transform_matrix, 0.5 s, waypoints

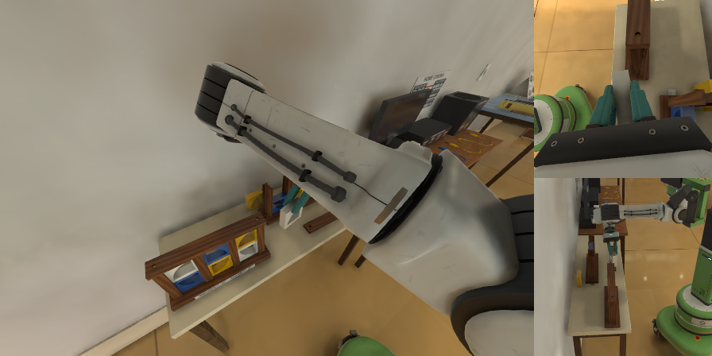R 598 -223 209, 22 62 -75, 94 -33 0, 26. Base. Head -60 41. Camera 485 122 636, 38 -65 -66, -86 -50 0
matrix: 0.245 0.945 0.218 0.598 0.710 -0.328 0.623 -0.223 0.660 0.002 -0.751 0.209; gripper: 0.026
base: 0.000 0.000 0.000
head: -1.043 0.719

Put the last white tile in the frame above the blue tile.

matrix: 0.356 0.882 0.309 0.656 0.664 -0.471 0.581 -0.288 0.658 -0.002 -0.753 0.295; gripper: 0.000
head: -1.041 0.719
